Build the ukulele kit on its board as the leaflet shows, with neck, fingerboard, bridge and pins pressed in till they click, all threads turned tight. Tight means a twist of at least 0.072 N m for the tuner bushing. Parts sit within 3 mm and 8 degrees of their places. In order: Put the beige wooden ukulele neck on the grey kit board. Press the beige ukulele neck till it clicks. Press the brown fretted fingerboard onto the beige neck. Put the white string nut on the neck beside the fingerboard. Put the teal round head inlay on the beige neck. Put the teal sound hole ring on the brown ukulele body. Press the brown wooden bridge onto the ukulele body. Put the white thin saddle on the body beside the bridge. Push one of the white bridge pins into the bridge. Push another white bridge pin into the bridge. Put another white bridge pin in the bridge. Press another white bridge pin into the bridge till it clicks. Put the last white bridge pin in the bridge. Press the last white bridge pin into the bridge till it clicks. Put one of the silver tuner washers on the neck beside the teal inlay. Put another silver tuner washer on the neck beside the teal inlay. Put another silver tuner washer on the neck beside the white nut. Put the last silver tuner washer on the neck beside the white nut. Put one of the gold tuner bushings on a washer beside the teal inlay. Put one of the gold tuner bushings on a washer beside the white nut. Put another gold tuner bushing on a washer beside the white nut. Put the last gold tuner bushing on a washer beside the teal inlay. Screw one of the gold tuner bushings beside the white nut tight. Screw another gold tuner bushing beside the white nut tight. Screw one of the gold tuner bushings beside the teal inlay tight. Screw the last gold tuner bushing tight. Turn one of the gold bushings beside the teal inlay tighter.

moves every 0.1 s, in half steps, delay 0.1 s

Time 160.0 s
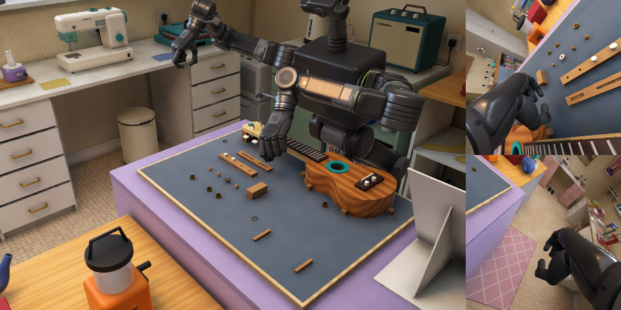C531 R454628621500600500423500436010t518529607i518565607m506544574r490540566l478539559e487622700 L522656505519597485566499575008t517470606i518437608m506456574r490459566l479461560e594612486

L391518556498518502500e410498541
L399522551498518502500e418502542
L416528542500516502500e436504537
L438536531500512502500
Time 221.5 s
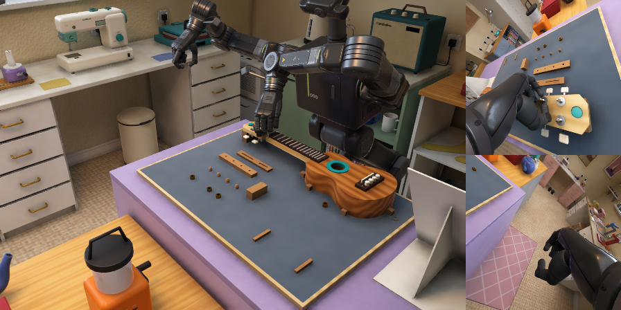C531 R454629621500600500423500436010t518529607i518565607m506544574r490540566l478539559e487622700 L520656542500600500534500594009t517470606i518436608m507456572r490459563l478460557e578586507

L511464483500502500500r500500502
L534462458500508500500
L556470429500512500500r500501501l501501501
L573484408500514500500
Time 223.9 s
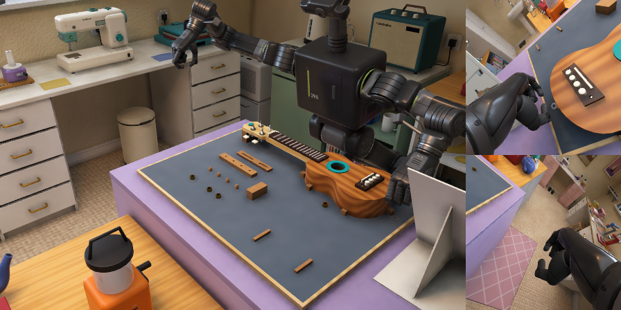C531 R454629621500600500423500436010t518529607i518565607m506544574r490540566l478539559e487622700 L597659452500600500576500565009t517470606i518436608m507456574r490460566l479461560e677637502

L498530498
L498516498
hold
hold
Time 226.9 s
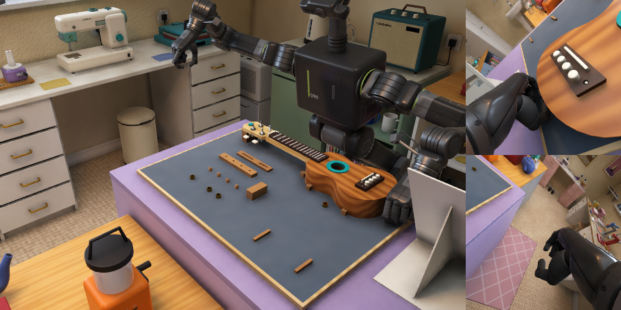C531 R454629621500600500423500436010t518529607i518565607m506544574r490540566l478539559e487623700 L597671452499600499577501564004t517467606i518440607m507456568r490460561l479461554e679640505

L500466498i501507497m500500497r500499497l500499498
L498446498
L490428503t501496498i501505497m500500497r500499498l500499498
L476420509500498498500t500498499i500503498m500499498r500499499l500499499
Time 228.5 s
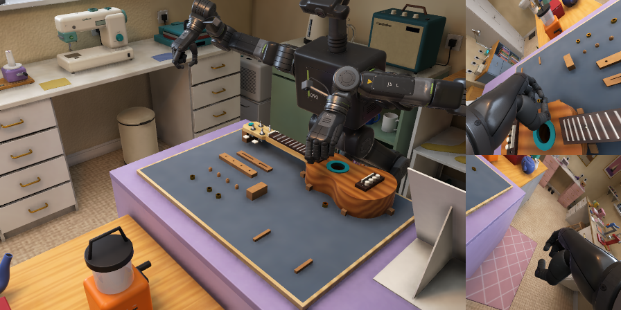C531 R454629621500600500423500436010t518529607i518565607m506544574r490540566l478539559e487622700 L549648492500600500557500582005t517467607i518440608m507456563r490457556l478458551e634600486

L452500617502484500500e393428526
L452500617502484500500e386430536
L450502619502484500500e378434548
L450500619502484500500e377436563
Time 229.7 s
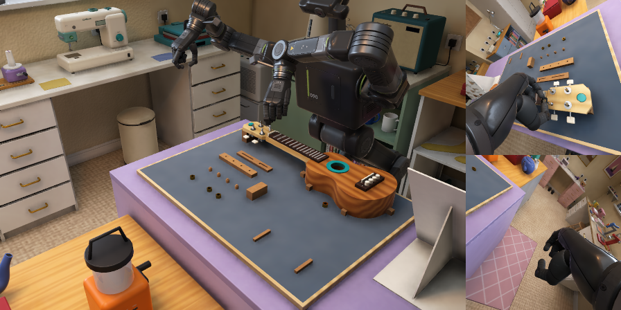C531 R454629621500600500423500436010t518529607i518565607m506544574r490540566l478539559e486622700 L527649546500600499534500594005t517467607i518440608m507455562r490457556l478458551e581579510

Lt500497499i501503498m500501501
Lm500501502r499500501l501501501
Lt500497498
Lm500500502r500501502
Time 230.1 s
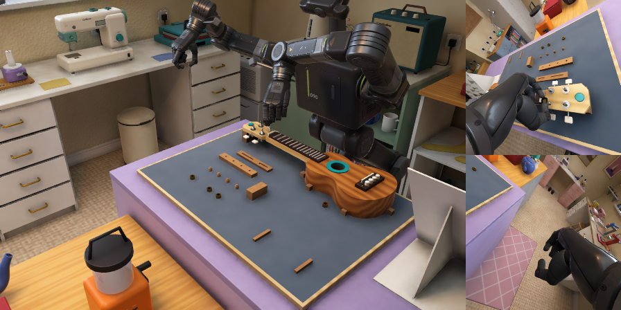C531 R454629621500600500423500436010t518529607i518565607m506544574r490540566l478539559e487622700 L526650546500600499534500594005t517468607i519441608m507455564r490457557l478459552e581580510

hold
hold
L500504498502500500500
L502508498
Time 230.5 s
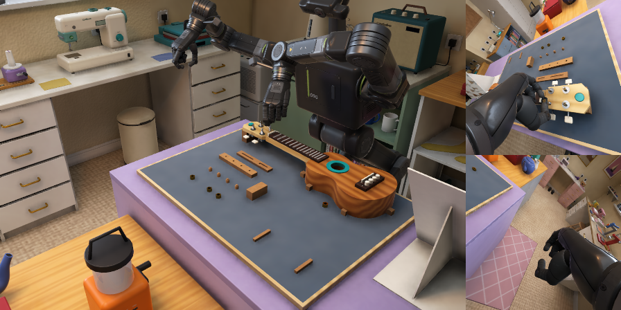C531 R454629621500600500423500436010t518529607i518565607m506544574r490540566l478539559e486622700 L526649547500600500534500594005t517467607i519440608m507455565r490458558l479459552e581580510

L502512496502502502500
L500512496
L500512496502500500500
L498512498
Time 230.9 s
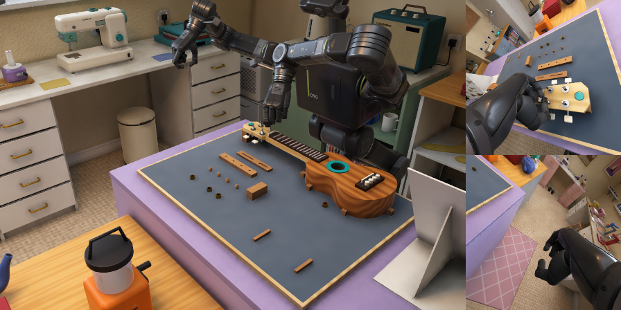C531 R454629621500600500423500436010t518529607i518565607m506544574r490540566l478539559e486622700 L527651546499600501535500594005t517467607i519440608m507455565r490458558l479459552e581580509

L498512498
L498514498
L500516496
L500516496
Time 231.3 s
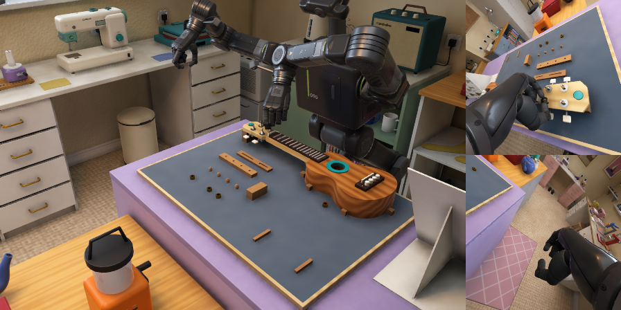C531 R454629621500600500423500436010t518529607i518565607m506544574r490540566l478539559e487622700 L527653547500600501535499594005t517467607i519440608m507455565r490458558l479459552e580581509

L500514496
L500514498
L500512498
hold
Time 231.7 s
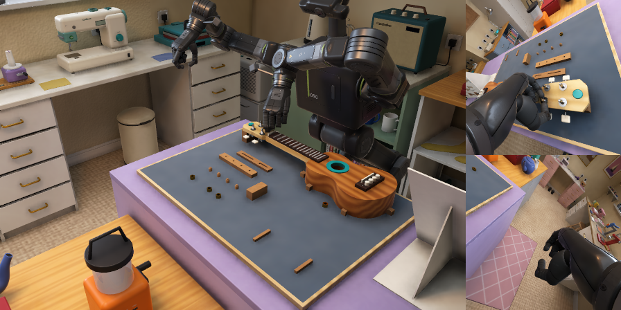C531 R454629621500600500423500436010t518529607i518565607m506544574r490540566l478539559e486622700 L527655546500600501535499594005t517467607i519440608m507455565r490458558l479459552e580582509

hold
L498502498
hold
Lt500498499i500502499l500500501
Lt500499500i500501500
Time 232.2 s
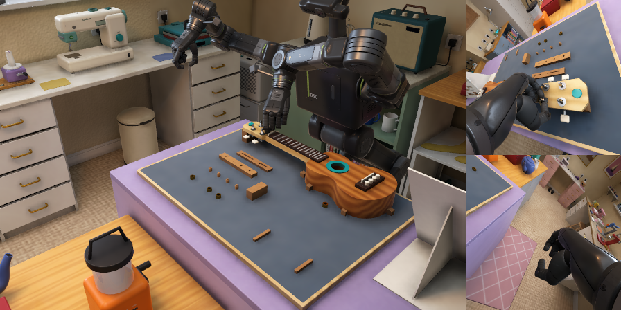C531 R454629621500600500423500436010t518529607i518565607m506544574r490540566l478539559e486622700 L527656547500600501535499594005t517467607i519440608m507455565r490458558l479459552e579582509

Lt500501500i500499500l500500499
Lt500502500l500500499
Lt500503500i500497500
Li499496500m500501504r500500502l500500502
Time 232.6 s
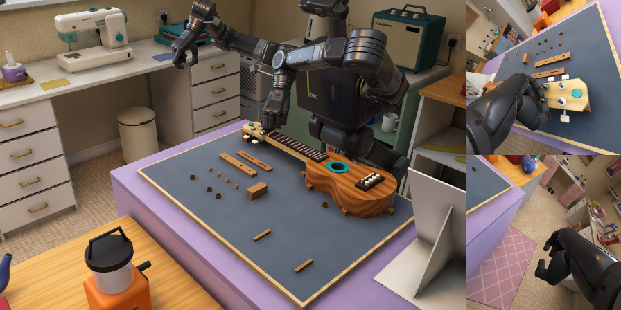C531 R454629621500600500423500436010t518529607i518565607m506544574r490540566l478539559e486622700 L527656547500600501535499594007t517469607i518439608m507455565r490458558l478459552e579582509

Lm500501506r500500503l501502503
Lm500500506r500500504l501501505
Lm500500504
Lr500500502l500500503
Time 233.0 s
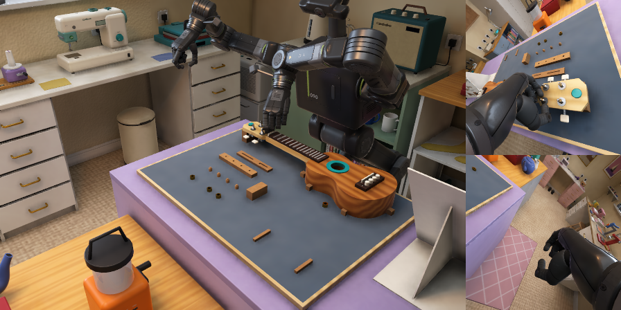C531 R454629621500600500423500436010t518529607i518565607m506544574r490540566l478539559e487622700 L527656547500600501535499594009t517470607i518436608m507456572r490458562l479461557e579582509

L500498496r500500502
L500484496i500499500r500501501
L494470492r500501501
L469466474500502500500m500500501r500501501l500500501
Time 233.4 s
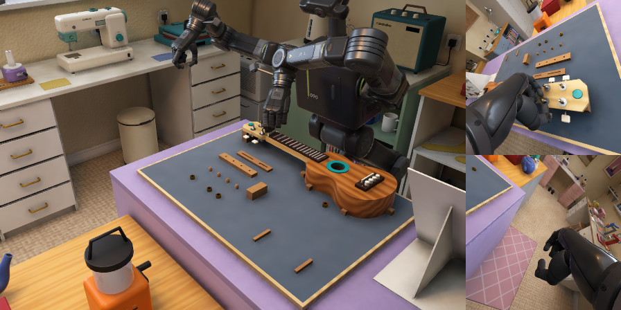C531 R454629621500600500423500436010t518529607i518565607m506544574r490540566l478539559e486622700 L527653546500600501535499594010t517470607i518436608m507456573r490459564l479461558e581581509

L441474453500504500500e508494500
L416494432500506500500r500500501e498508494
L406510425500508500500m500500501r500500501e486522493
L402520421500508500500e478530493
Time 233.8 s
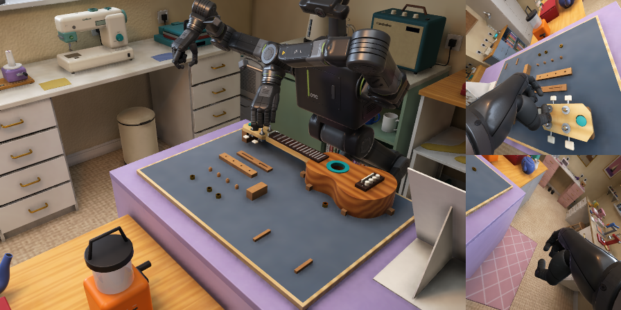C531 R454629621500600500423500436010t518529607i518565607m506544574r490540566l478539559e486622700 L513650535500600501538499593010t517471607i518435608m507457574r490459565l478461559e580584507

L400524421500508502500e474530497
L398524419498508502500e470530502
L398524419498508502500e464536504
L398526421498508502500e460536510
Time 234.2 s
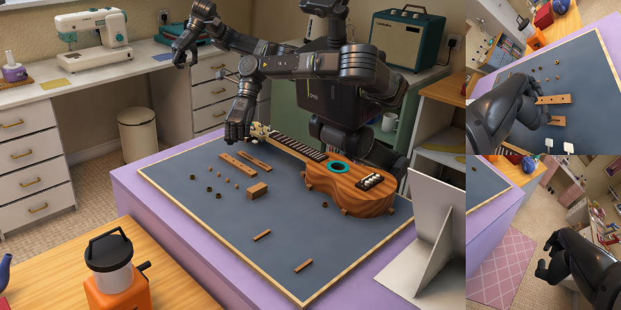C531 R454628621500600500423500436010t518529607i518565607m506544574r490540566l478539559e487622700 L494654520501600500543499590010t517471607i518435608m507457574r490460566l478461559e573593507

L400526421500508502500e459540512
L404526425500506502500e455538520
L412524430500506502500e455538524
L423526442498506502500
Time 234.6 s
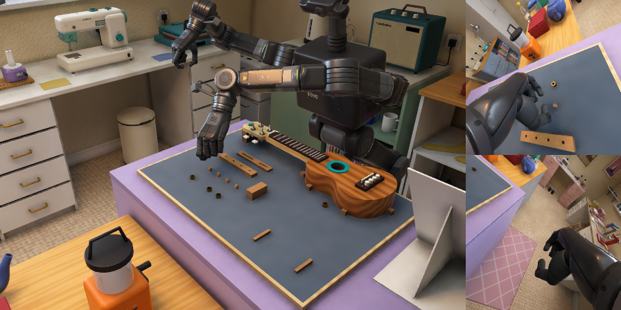C531 R454629621500600500423500436010t518529607i518565607m506544574r490540566l478539559e487622700 L476658506501600501547499588010t517471607i518435608m507457574r490460566l478461559e563603510

L439526453
L460528470
L477528483500502502500
hold
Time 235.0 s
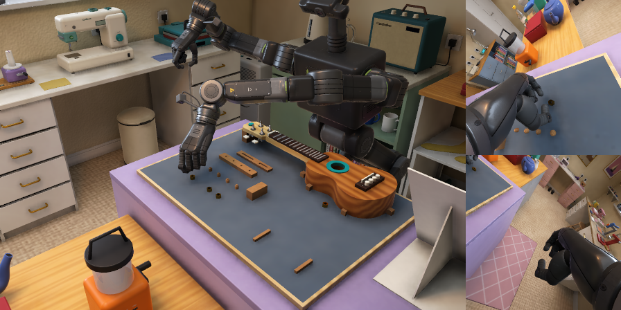C531 R454629621500600500423500436010t518529607i518565607m506544574r490540566l478539559e487622700 L468662500501600500548500588010t517471607i518435608m507457574r490460566l478461559e558609514

L494510496
hold
hold
hold
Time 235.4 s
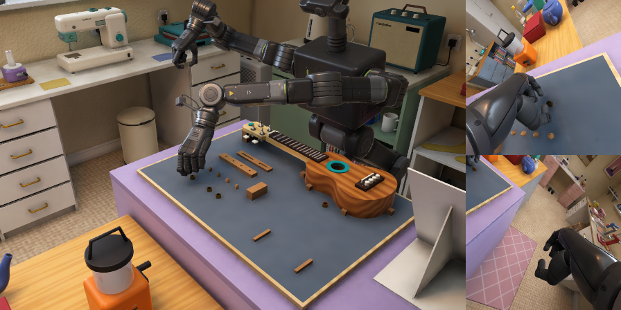C531 R454629621500600500423500436010t518529607i518565607m506544574r490540566l478539559e487622700 L467664499500600500549500587010t517471607i518435608m507457574r490460566l478461559e557610514

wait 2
L498512498500490500500
L500522498500480500500
L498530500500478500500
L498528498500480500500
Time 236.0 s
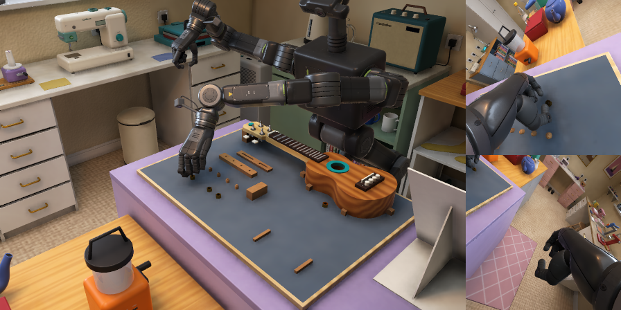C531 R454629621500600500423500436010t518529607i518565607m506544574r490540566l478539559e487622700 L468666500500600500542500591010t517471607i518435608m507457574r490460566l478461559e555612516

L498524498
L498520496e504502492
Le507500488
L496508496t500497500i500503500
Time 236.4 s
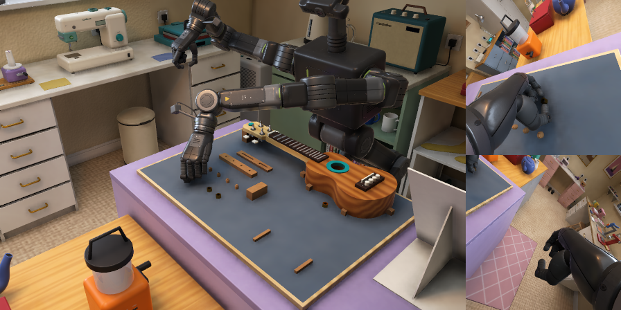C531 R454629621500600500423500436010t518529607i518565607m506544574r490540566l478539559e487622700 L468670500500600500535500594010t517471607i518435608m507457574r490460566l478461559e554615516

L496502496500500500500t500495499i500505500
L496504498
Lt500497500i500505500
Li500505500
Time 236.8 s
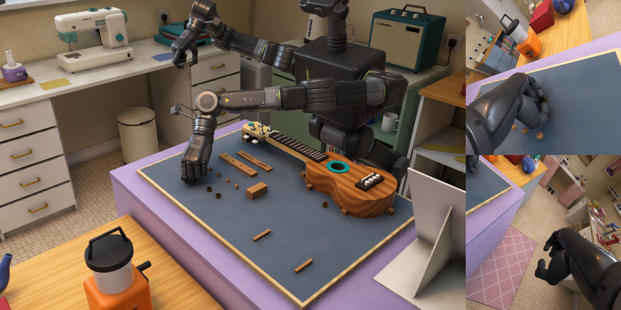C531 R454629621500600500423500436010t518529607i518565607m506544574r490540566l478539559e487622700 L468670500500600500535500594004t517467606i518439608m507457574r490460566l478461559e554615516

Lt500502499i500501499
Lt501499498i501502498m500500498r500500499l501500499
Lt501496497i501504497m500500497r500500497l501500497
Lm500500497
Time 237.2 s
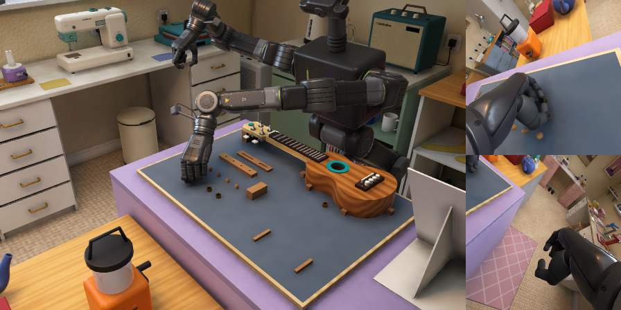C531 R454629621500600500423500436010t518529607i518565607m506544574r490540566l478539559e487622700 L468670500500600500535500594003t518467606i519441607m507456573r490460565l479461559e554615516

Lt501495498i501506498m500500497r500500497
L498500496t500495498m500500497r500500497l500500498
L498492498m500500497l501499498
L500480500500498500500m500500497r500500497l501499498
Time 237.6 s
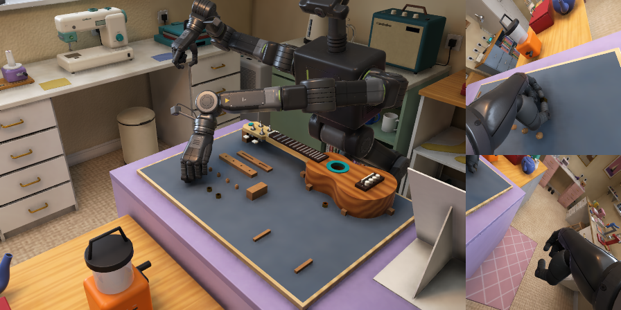C531 R454629621500600500423500436010t518529607i518565607m506544574r490540566l478539559e487622700 L468670500500600500535500594002t518466606i519442608m507456569r490460561l479461555e554615516

L511472511i501506497m500500497r500500497l500499498
L523468525500496500500
L538468540500496500500m500500497r500499498l500500498
L551470553500494500500e535442478
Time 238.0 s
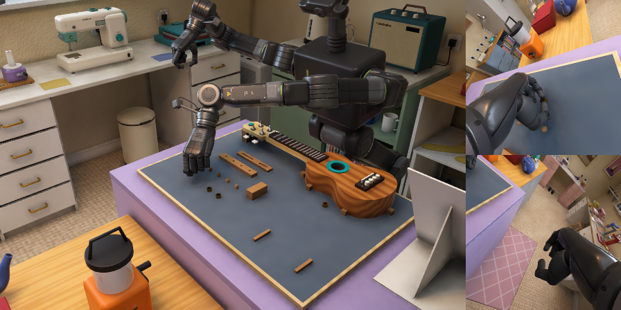C531 R454629621500600500423500436010t518529607i518565607m506544574r490540566l478539559e487622700 L470665502500600500534501594002t518466606i519442608m507456566r491460558l479459553e556611515

L566472567498492500500e539436482
L574470576498490498500m500499498r499499499l500499499e537436488
Re511504511 L581466584498490498500e536438494
L583468588500492498500e528444503
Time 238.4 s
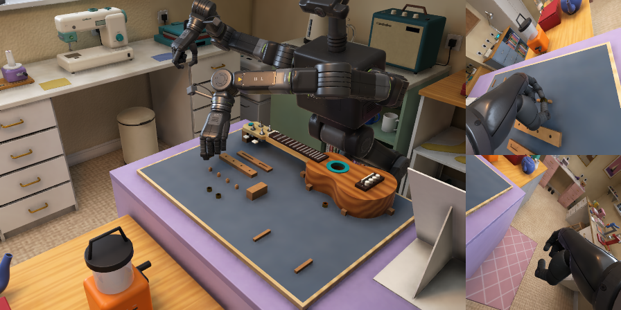C531 R454628621500600500423500436010t518529607i518565607m506544574r490540566l478539559e487622700 L482658515499600498529502596002t518466606i519442608m507456564r490459557l479459552e562602511

L585470588500490498500r500499499e526444509
L583466586500490500500
L580468582500490500500
L574474578500492498500
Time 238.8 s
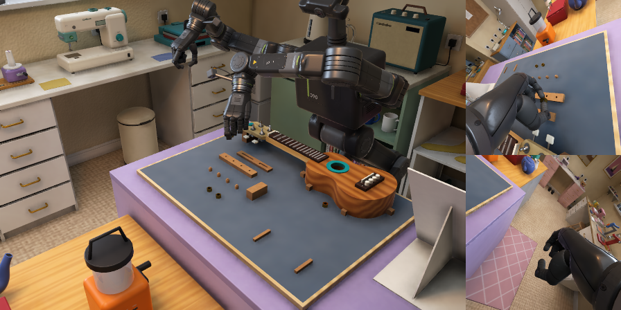C531 R454628621500600500423500436010t518529607i518565607m506544574r490540566l478539559e486622700 L500651535498600497523504597003t518466606i519442608m507455562r490458556l478459551e568591513

L561480565500492498500e508454534
L551488553500494498500e510444544
L534500534500496498500e508454538
L519510519
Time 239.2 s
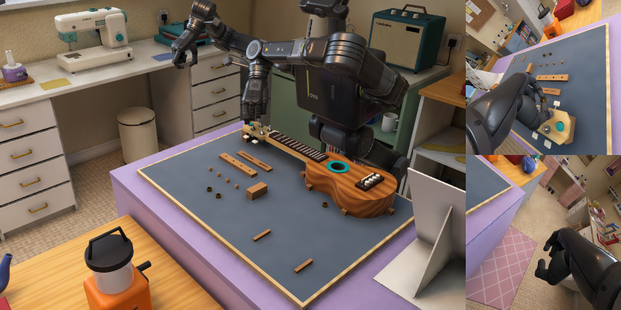C531 R454629621500600500423500436010t518529607i518565607m506544574r490540566l478539559e486623699 L512647547498600495518505598003t518466606i519442608m507455562r490457556l478459551e569583518

L506514506
hold
hold
hold
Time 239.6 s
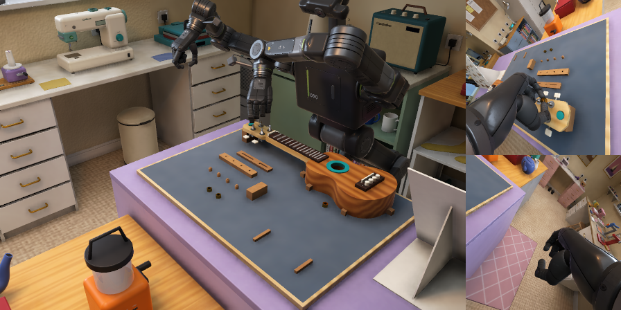C531 R454629621500600500423500436010t518529607i518565607m506544574r490540566l478539559e486622699 L513648549499600495518505598003t518466606i519442608m507455562r490457556l478459551e569583519

hold
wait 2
L500504498
L500506498
L500510498
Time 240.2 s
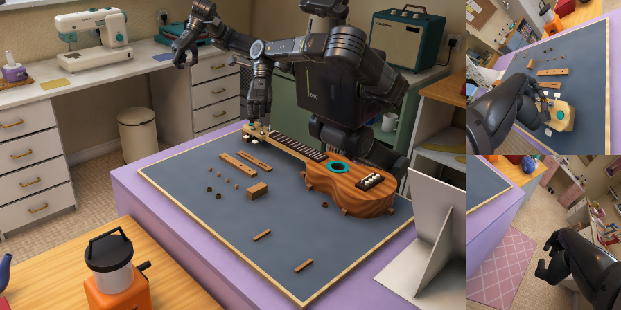C531 R454629621500600500423500436010t518529607i518565607m506544574r490540566l478539559e486622700 L513648549499600496518504598003t518466606i519442608m507455562r490457556l478459551e569583519

L500510498500498500500
L500510500
L500510498
L500510498
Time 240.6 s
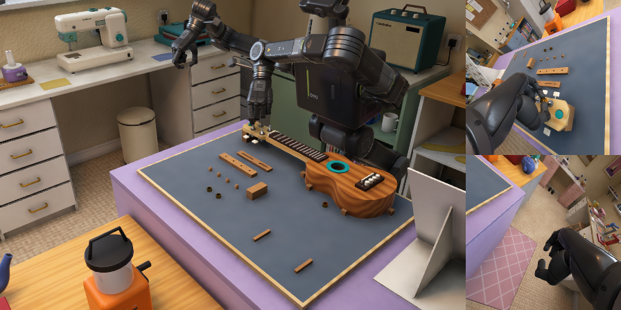C531 R454629621500600500423500436010t518529607i518565607m506544574r490540566l478539559e486622700 L514650549499600495517505598003t518466606i519442608m507455562r490457556l478459551e568584519

L498510496
L498510498
L498510498
L500512498
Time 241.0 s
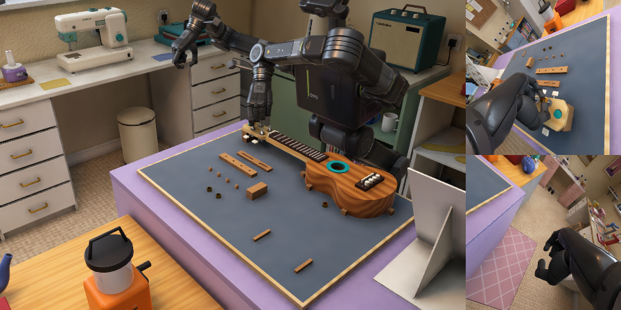C531 R454629621500600500423500436010t518529607i518565607m506544574r490540566l478539559e486622700 L513652549499600495517505598003t518466606i519442608m507455562r490457556l478459551e568584519

L500512496
L500514496
L500514496t502495498
L500514498
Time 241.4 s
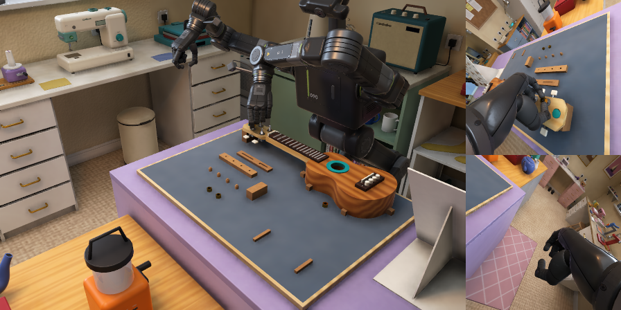C531 R454629621500600500423500436010t518529607i518565607m506544574r490540566l478539559e486622700 L514654549499600495517505598003t518466606i519442608m507455562r490457556l478459551e567585518

L498512498
L498510498
hold
hold
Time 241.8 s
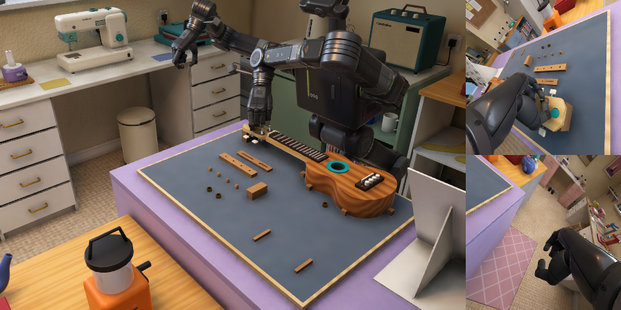C531 R454629621500600500423500436010t518529607i518565607m506544574r490540566l478539559e486622700 L514655549499600495517505598003t519466606i519442608m507455562r490457556l478459551e567586518

Lt500497499i500503499
Lt500500501i500501500
Lt500501500i500499500
Lt500502500i500498500
Lt500503500i500498500
Li500498500
Lt500501500
Lt500499500i500498500m500501503r500501502l500501502
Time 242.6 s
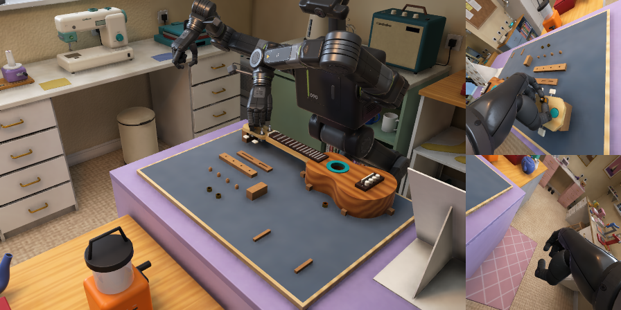C531 R454629621500600500423500436010t518529607i518565607m506544574r490540566l478539559e486622700 L514655549499600495517505598008t519470606i519439608m507455562r490457556l478459551e566586518

Lt499499500m500501507r500503503l501503503
L498500496i499499500m500502507r500502506l500502505
L498492496m500500506r500501504l500501503
L498476496m500500505r500500503l500500502
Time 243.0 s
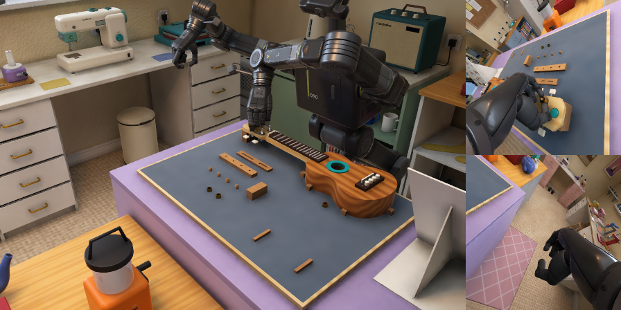C531 R454629621500600500423500436010t518529607i518565607m506544574r490540566l478539559e486622700 L514655549499600495517505598007t518469606i518437608m507457570r490460562l478461556e567586518

L491468480500510500500t500502500i500498500r500500502l501500502
L475468451500524500500r500500502
L460482420502540500500m499499501r500500502e548498451
L449502401502550498500r500500502l500500502e553514437
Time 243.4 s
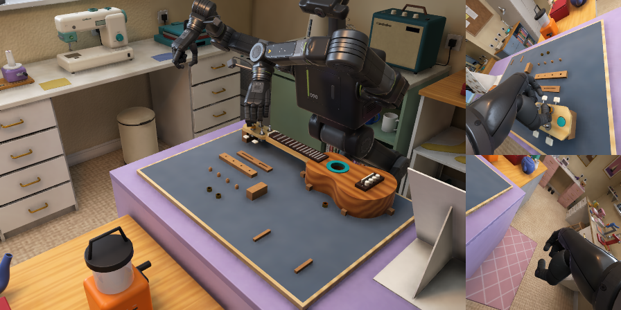C531 R454629622500600500423500436010t518529607i518565607m506544574r490540566l478539559e486622700 L510649542499600496530504595010t518470606i518435608m506457573r490460564l479461557e572585513

L444518391502556498500m500500501r500500502e556528429
L442526389502558500500e554538431
L440526389502558500500e553542437
L440526389502558500500e547548443
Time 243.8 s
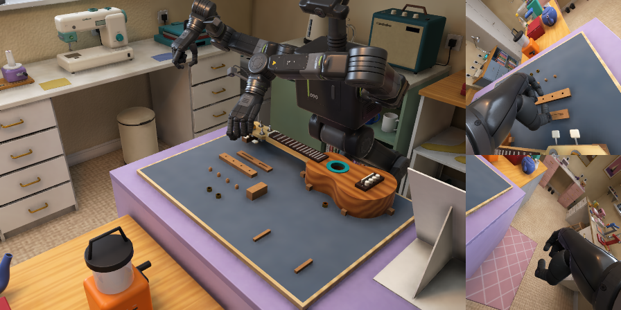C531 R454628621500600500423500436010t518529607i518565607m506544574r490540566l478539559e486622700 L500652523499600497560503580010t518471606i518435608m506457574r490460566l479461559e579591503

L440528389502558500500e538552452
L440524389502558500500e528546462
L442526391502556500500
L445524397502552502500
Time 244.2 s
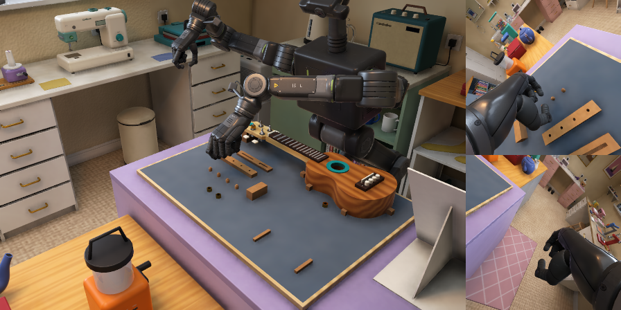C531 R454629621500600500423500436010t518529607i518565607m506544574r490540566l478539559e487623700 L488656500500600499588500547010t518471606i518435608m506457574r490460566l479461559e585605492

L451526410502546502500
L460526428500538502500
L471528449500526500500
L482528469500514500500
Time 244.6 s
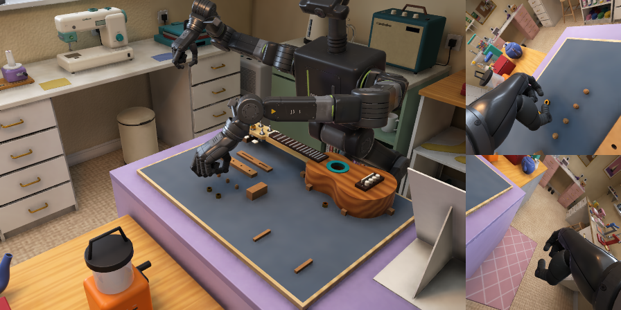C531 R454629621500600500423500436010t518529607i518565607m506544574r490540566l478539559e487623700 L481660486500600500597500524010t518471606i518435608m506457574r490460566l479461559e582613491

L489522487500506500500
hold
hold
hold
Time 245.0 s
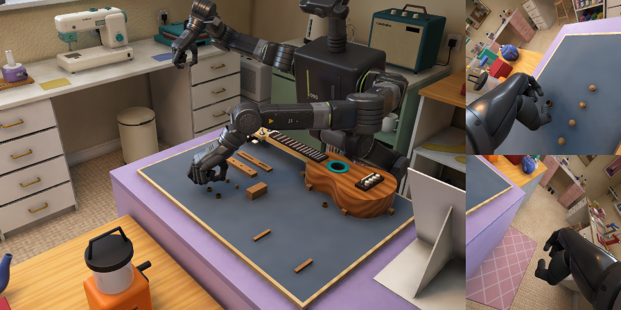C531 R454629621500600500423500436010t518529607i518565607m506544574r490540566l478539559e487623700 L480664484500600500598500520010t518471606i518435608m506457574r490460566l479461559e579617492

hold
L498504494
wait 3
L498512496500506500500
L500522496500512500500
L500530496502514500500
